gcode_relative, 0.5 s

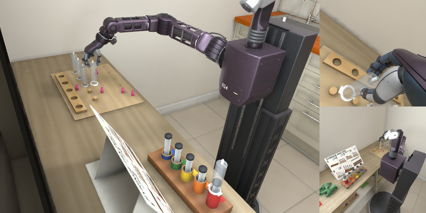R 506 -528 200, 1 0 -100, 98 -18 1, 27, tips 13 20 104, 20 58 105, 5 60 105, -8 34 49, -18 34 44. Base. Camera 874 613 765, -46 -68 -56, -85 52 6

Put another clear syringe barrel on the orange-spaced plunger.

G91 G1 X-13.6 Y114.0 Z15.4 A0.2 B0.3 C0.8 S11.2
M100 (thumb) 1.1 4.3 -1.1
M100 (index) -1.0 -2.5 -0.2
M100 (middle) 0.4 -3.2 -0.2
